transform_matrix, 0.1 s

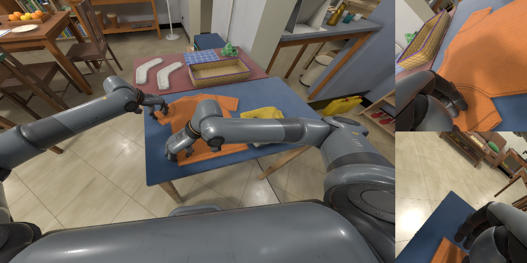R 342 34 24, 1 -1 -100, -14 99 -1, 32, tips 17 22 124, 26 71 125, 6 71 125, -15 71 121. L 570 130 22, -1 0 -100, -64 77 1, 32, tips 17 -23 123, 26 -71 125, 6 -71 125, -15 -71 121. Camera 122 -7 498, 57 -6 -82, -10 -99 0
right matrix: -0.990 -0.143 0.010 0.342 -0.143 0.990 -0.006 0.034 -0.009 -0.008 -1.000 0.024; gripper: 0.032; thumb: 0.017 0.022 0.124; index: 0.026 0.071 0.125; middle: 0.006 0.071 0.125; ring: -0.015 0.071 0.121
left matrix: -0.767 -0.641 -0.007 0.570 -0.641 0.767 0.002 0.130 0.004 0.006 -1.000 0.022; gripper: 0.032; thumb: 0.017 -0.023 0.123; index: 0.026 -0.071 0.125; middle: 0.006 -0.071 0.125; ring: -0.015 -0.071 0.121

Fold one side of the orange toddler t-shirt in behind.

right matrix: -0.990 -0.143 0.010 0.342 -0.143 0.990 -0.006 0.034 -0.009 -0.007 -1.000 0.021; middle: 0.006 0.070 0.125; ring: -0.015 0.072 0.121
left matrix: -0.767 -0.641 -0.008 0.571 -0.641 0.767 0.002 0.129 0.005 0.006 -1.000 0.019; thumb: 0.017 -0.023 0.124
